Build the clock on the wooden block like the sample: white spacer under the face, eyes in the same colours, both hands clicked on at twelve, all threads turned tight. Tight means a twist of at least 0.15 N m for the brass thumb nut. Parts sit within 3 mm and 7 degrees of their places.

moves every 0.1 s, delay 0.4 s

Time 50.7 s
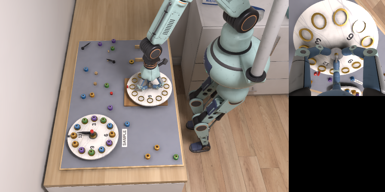C553 R505764464501600500516500401031t500475633i520511633m479510633e548630489

Rt500500501i499500500m501500500
Rt500498500i502501500m498501500
Rt500495500i504502500m496502500
Rt500495500i505503500m495503500
Rt500497500i504503500
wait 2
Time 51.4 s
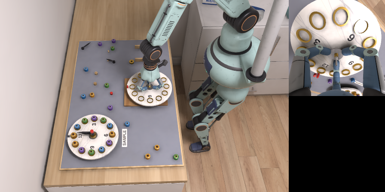C553 R505765464500600500516500401032t500475633i520511633m479510633e547631489

R500496500
R500490500
R500482500t500501500m500501500
R500475500
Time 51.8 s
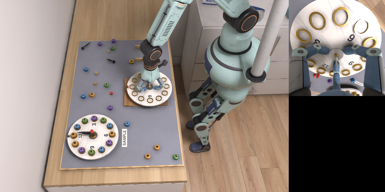C553 R505765464501600500516500401042t500470633i525514633m475513633e547631488

R496475507
R490481519
R485488531
R481494539500500500500
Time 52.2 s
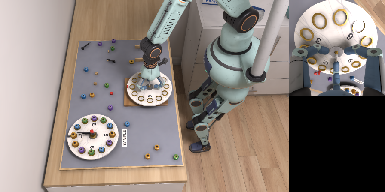C553 R505761464500600500516500401043t500470633i525514633m474513633e549628490

R479497543m501500500
R478499544
R478500544
R479501544
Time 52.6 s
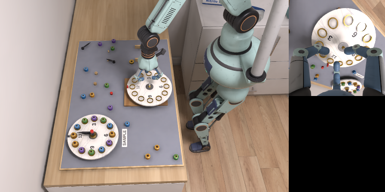C553 R501752472501600500516500401042t500471633i525514633m474514633e552624496

R479503544
R479508543
R481515538
R485523531
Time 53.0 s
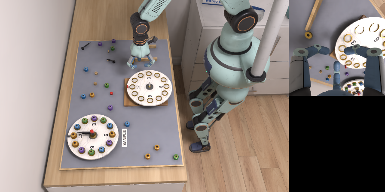C553 R492752491501600499516499401042t500471633i525514633m475514633e549625504

R490525521501500501500
R496521510
R499514503
hold
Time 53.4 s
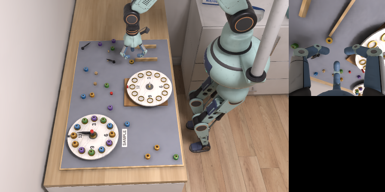C553 R483755509501600499516499401042t500471633i525514633m475514633e542630512

hold
hold
hold
hold
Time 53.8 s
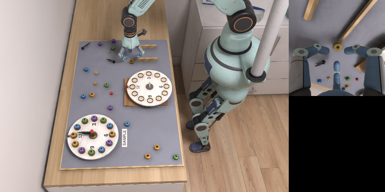C553 R480764515500600500516500401042t500471633i525514633m475514633e537635515

R500506499
R500513499
R501519498
R501522498
R501521498
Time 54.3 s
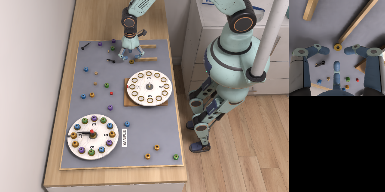C553 R480765515500600500516500401042t500471633i525514633m475514633e536635515

R500514498
R501507499
hold
R500502500
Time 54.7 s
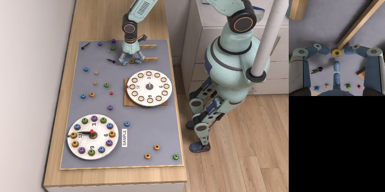C553 R481773514500600500516500401042t500471633i525514633m475514633e533640515

Ri500501500m500501500
hold
Ri500501501
Rm499501501
hold
Rt500505500i496498501m504498501
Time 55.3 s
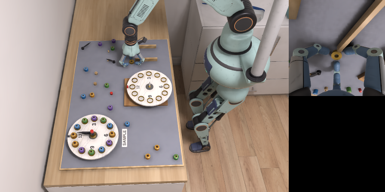C553 R481776514500600500516500401042t500471633i525514632m475514632e531642514

Rm504498500
Rt500505500
Rt500503500i495498500m505497500
Rt500503500
Ri496498500m504498500
Rt500503500i496498500m504497500
Rt500503500i496498500m504497500
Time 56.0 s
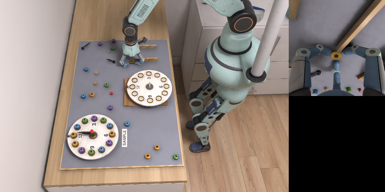C553 R481776514500600500516500401034t500476633i523513632m478513633e531642514

Rt500503500i496498500m504497500
Rt500504500i496498500m504498500
Rt500500499i499499499m502499499
Rt500502498i496498497m504498497
